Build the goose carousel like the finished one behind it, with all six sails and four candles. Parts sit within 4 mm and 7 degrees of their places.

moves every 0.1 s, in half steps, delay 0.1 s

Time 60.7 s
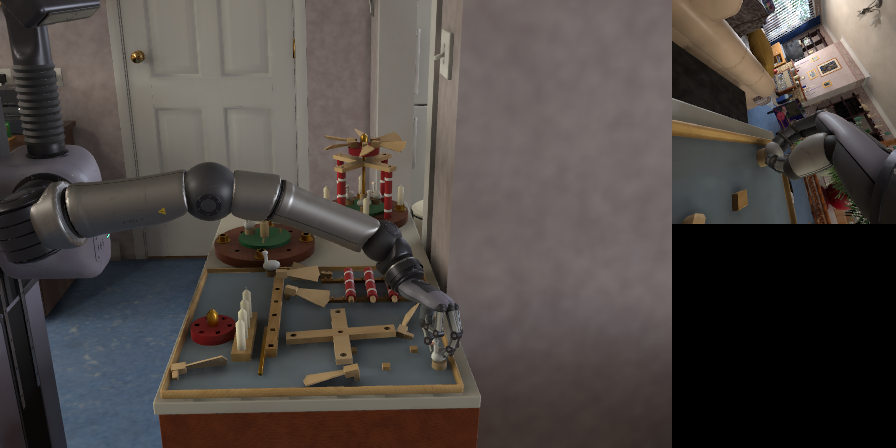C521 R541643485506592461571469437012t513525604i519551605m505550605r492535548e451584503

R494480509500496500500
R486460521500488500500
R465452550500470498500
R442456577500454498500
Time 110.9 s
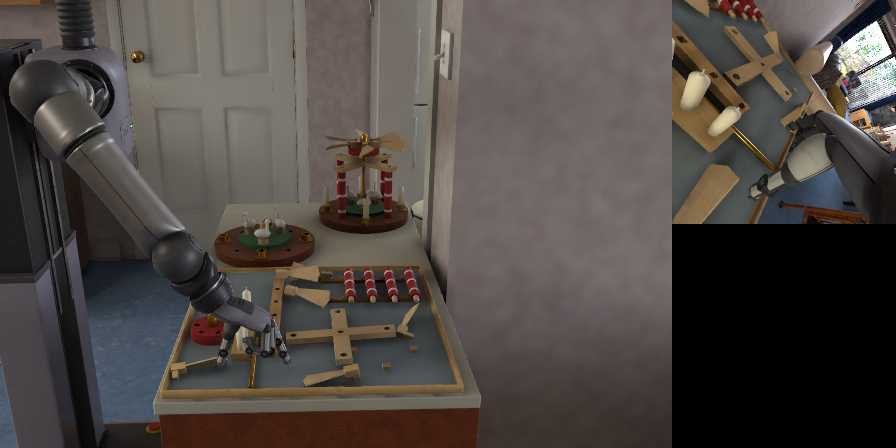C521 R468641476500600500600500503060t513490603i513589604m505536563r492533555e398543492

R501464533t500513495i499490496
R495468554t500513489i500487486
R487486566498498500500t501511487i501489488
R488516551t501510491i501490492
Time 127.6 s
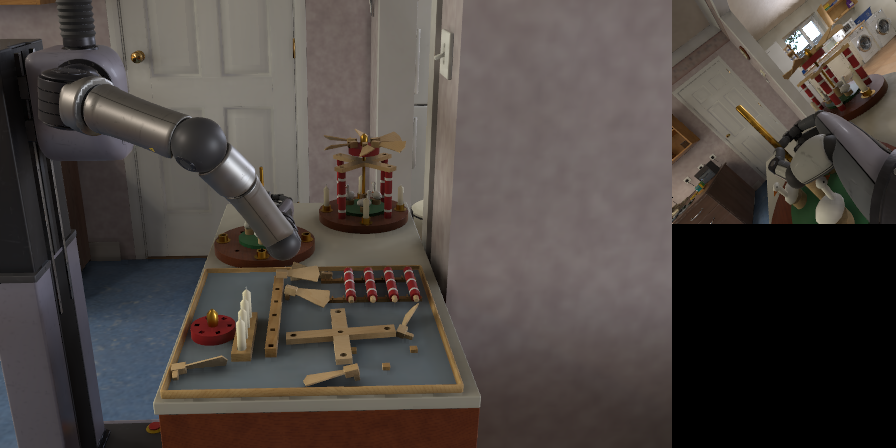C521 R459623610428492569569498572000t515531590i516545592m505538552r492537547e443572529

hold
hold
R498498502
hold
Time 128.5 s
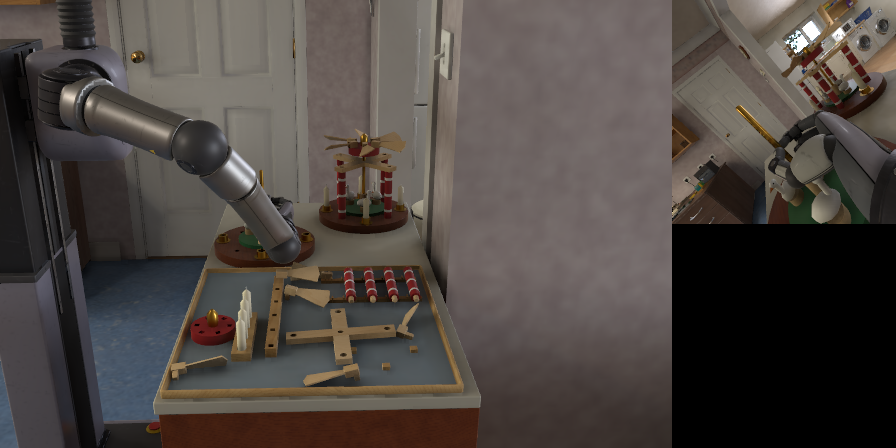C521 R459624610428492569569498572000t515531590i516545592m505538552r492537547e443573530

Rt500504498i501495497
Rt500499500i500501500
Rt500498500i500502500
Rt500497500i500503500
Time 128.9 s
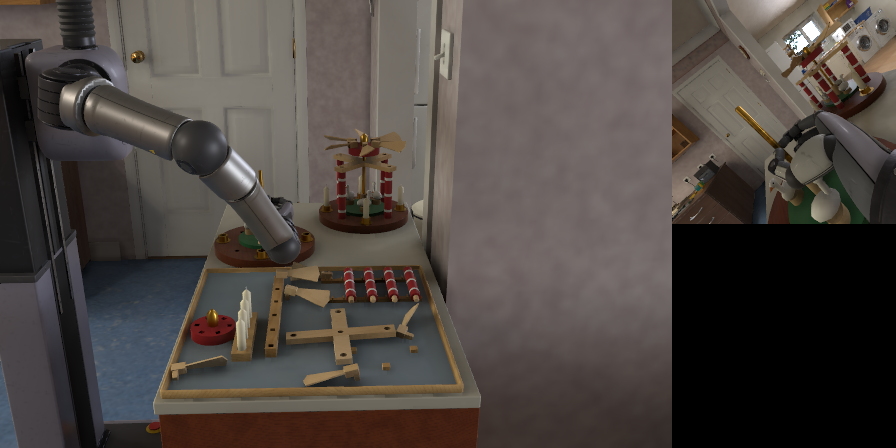C521 R458624610428492569569498572000t515530590i516546592m505538552r492537547e443573530

Rt500496500i500504500
Rt500493500i499509500m500499504r500498503
Rt500495500m500498506r500499504
Rm500498506r500499504
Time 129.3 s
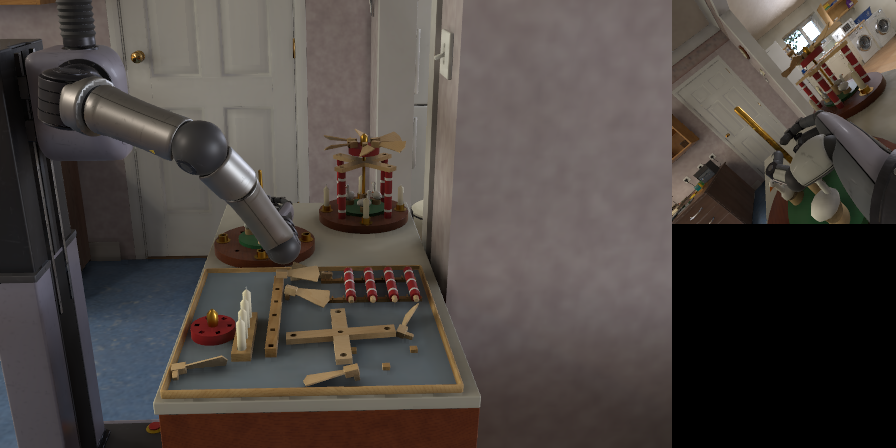C521 R458624610428492569569498572008t515525590i515553592m505537555r492535548e443573530

Rm500500505r500499505
R500496500m500501504r500499504
R507488494r500499503
R516476487r500500502
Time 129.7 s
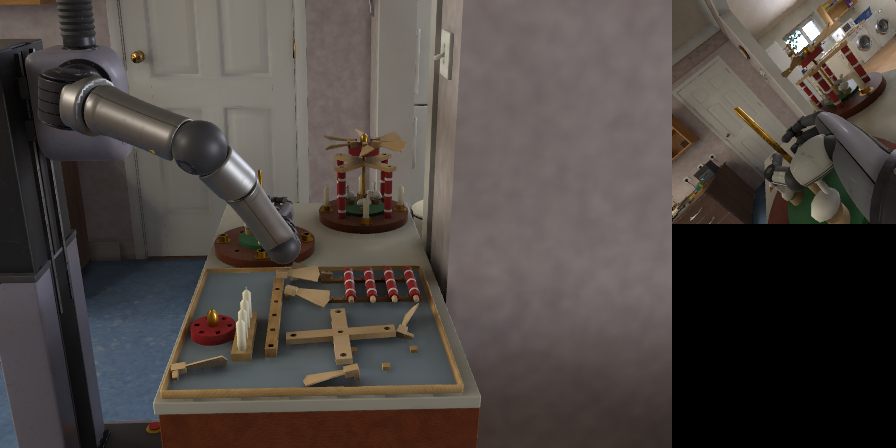C521 R459624610428492569569498572010t515523590i515556592m505536561r492534554e443573530

R522470479m500500501r500500501
R524468477
R517476484
hold
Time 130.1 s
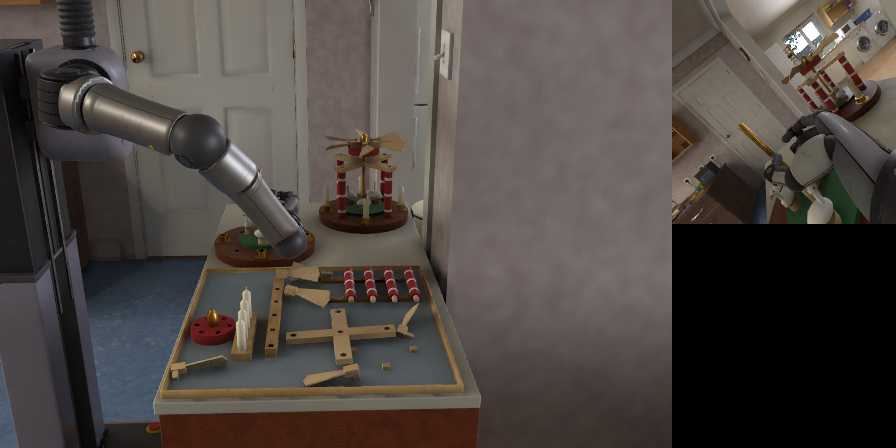C521 R462619606428492569569498572011t515523590i515556592m505536562r492534555e443570528

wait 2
R498498502
Rt500498503i499502504m500500503
Rt500490510i500512511m499503517
Rt499478514i502524513m498519534
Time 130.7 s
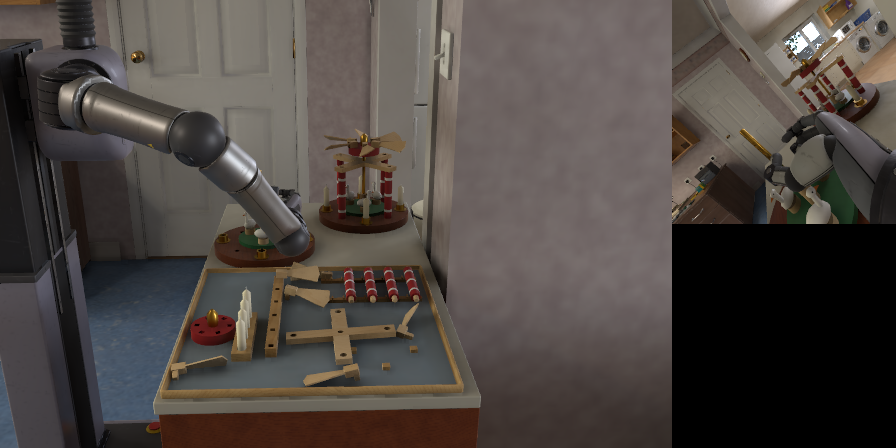C521 R463618606428492569569498572011t515522591i515557593m505536563r492534555e443569528

Rt499472510i503527507m499540538
Rt499477502i505519500m501543524
Rt498487499m502536508
Ri503502499
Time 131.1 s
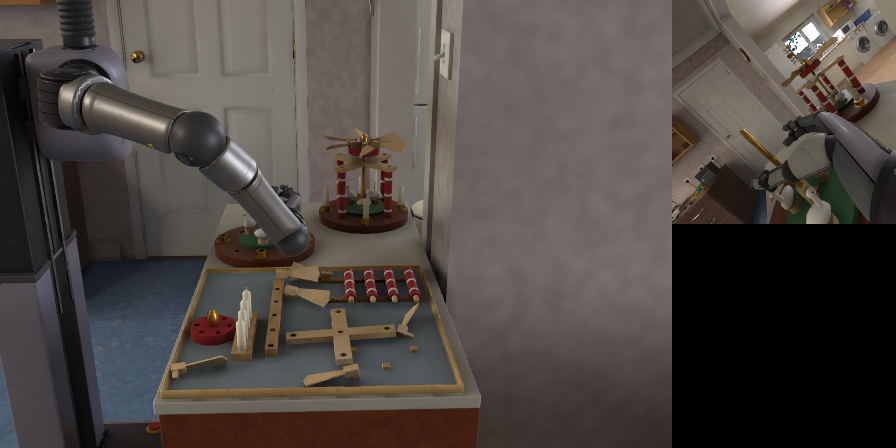C521 R463618606428492569569498572072t514494605i517587605m504571605r492534555e443569528

hold
R500498500t500504501i501498500m500497499
R506500491494506491500t500512501i500490500m500489500
R516502476486514482500t500514501m500488500
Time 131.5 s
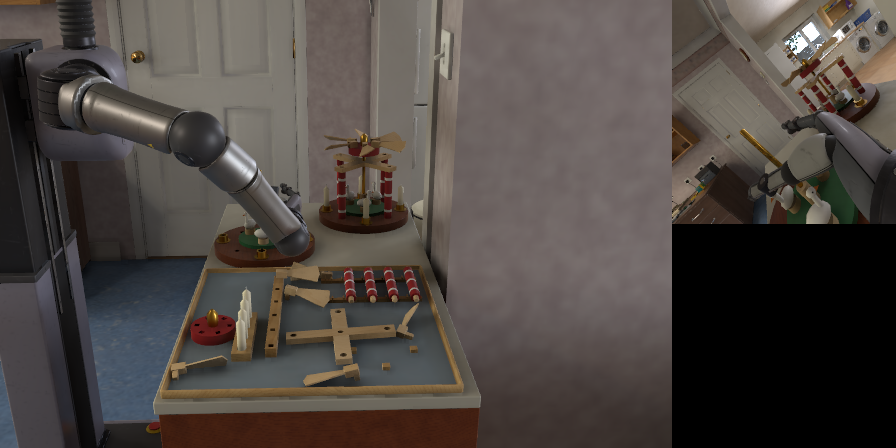C521 R463618606428492569569498572080t512491604i520584606m505588605r492534555e443569528

R528504456476524470500t500512500m500488500
R537506441468532462500t500510500i500493499m500488500
R543506432460536455500t500512500i500490500m500488500
R545506430456538454500t500512500i500489500m500488500
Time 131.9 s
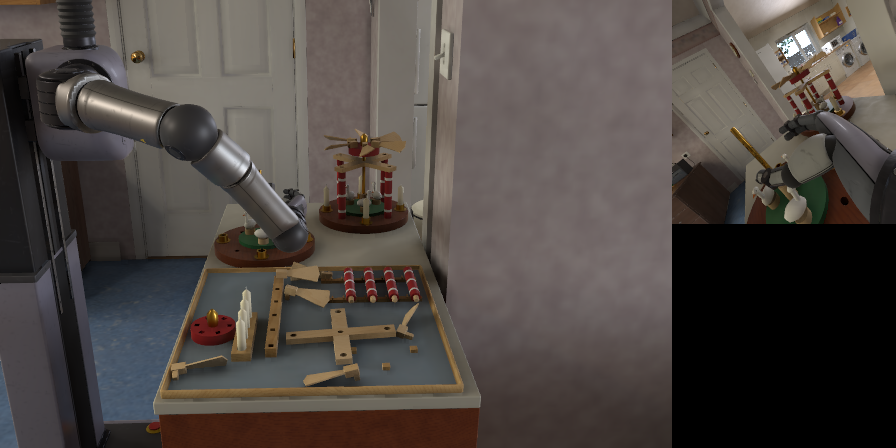C521 R468620600436510576576495564054t513506605i520574606m505572605r492534555e440564521

R545506430452538457500i500490500m500495500
R545508430449538459500t500503500i500495500m500496500
R545508430447538462500
R545510432446540464500t501510498i500495499m500493498r500500499
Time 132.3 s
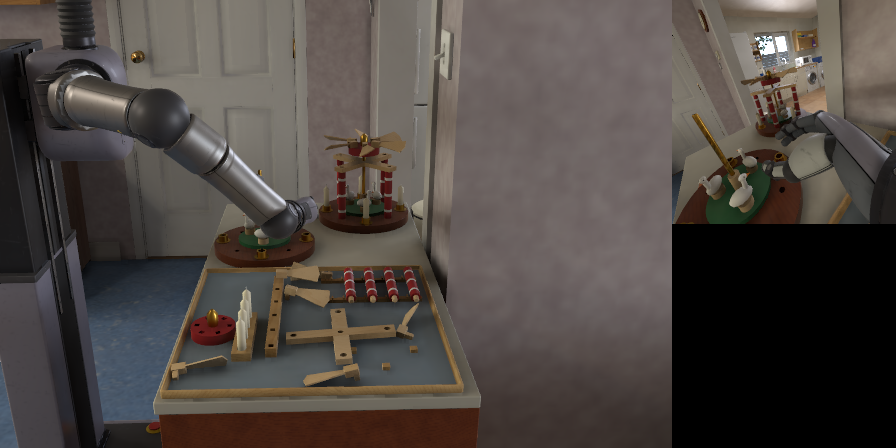C521 R477622588462546580587489548032t513517605i519561606m505562605r492534555e431556510

R546510434443540469500t500503499i500497499m500498499r500499500
R546510436441540471500t500499500i501500500m500501500r500500501
R546510436440538476500r500500501
R546512436439538480500
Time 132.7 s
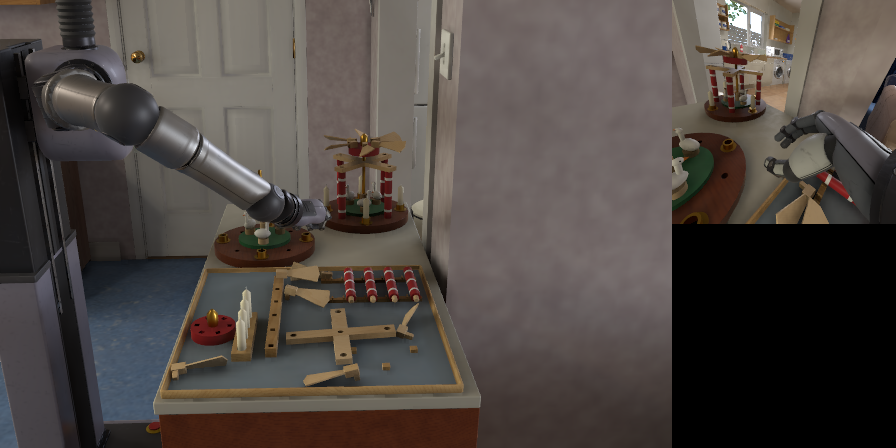C521 R486625576492575566594483531025t513521604i520558605m505559604r492534555e422553502

R548512435437540482500i500501500
R550512435436540487500
R550516437436540488500
R550520443439538492500e542504526
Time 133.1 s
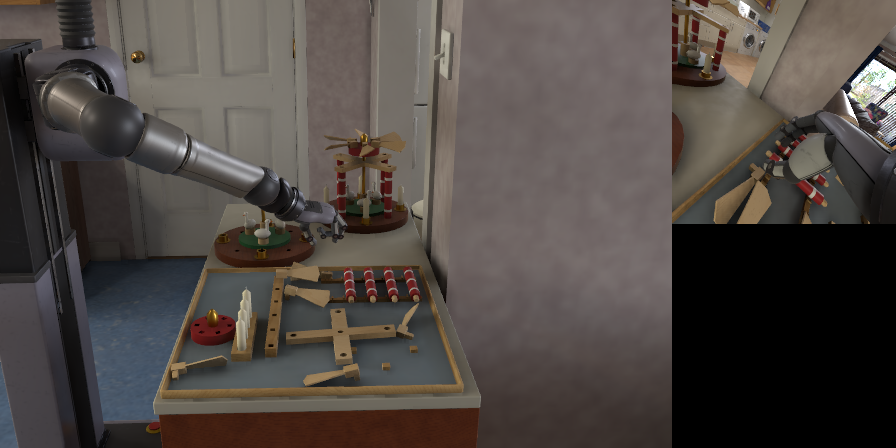C521 R495628563513593534597481516029t513518604i520560605m505560605r492534556e418557499

R543534459454530493500
R532544475471518496500
R516540489485508497500
hold
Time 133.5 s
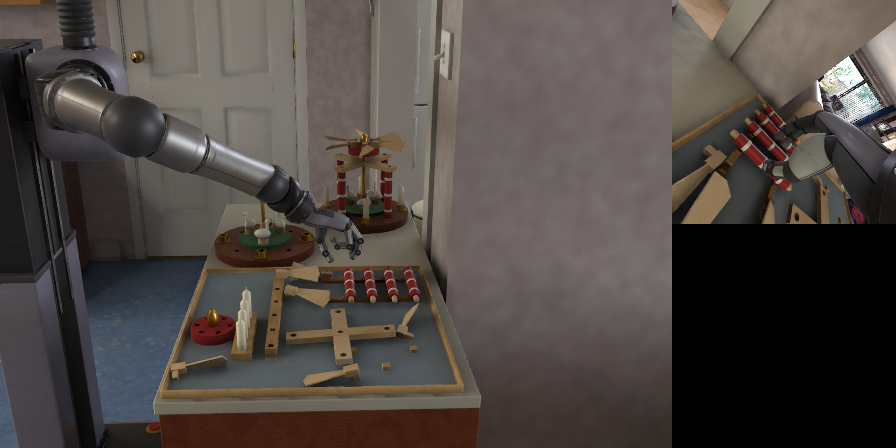C521 R503634554520598503598480503029t513518604i520561605m505560605r492534556e425559504

R500506500
R498500502500500500500
hold
R500500502
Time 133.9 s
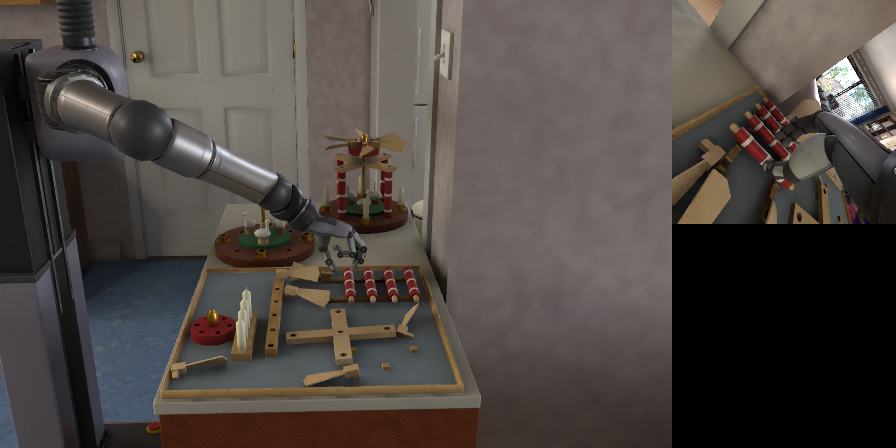C521 R504637554521598500598479503029t513518604i520561605m505560605r492534556e427560505

R502514502
R506530501
R508542500
R508544500
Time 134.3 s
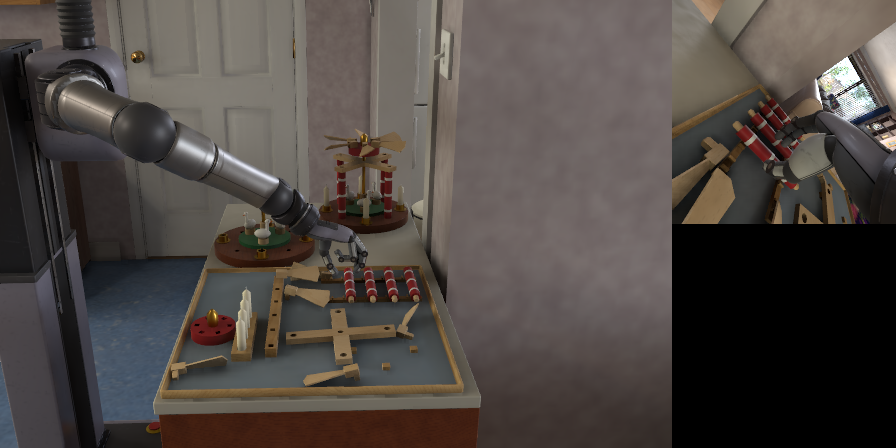C521 R504640553521598501598479503029t513518604i520561605m505560605r492534556e427561506

R505532503
R502516502
R500504502
Rt500504500i500497500m500497500
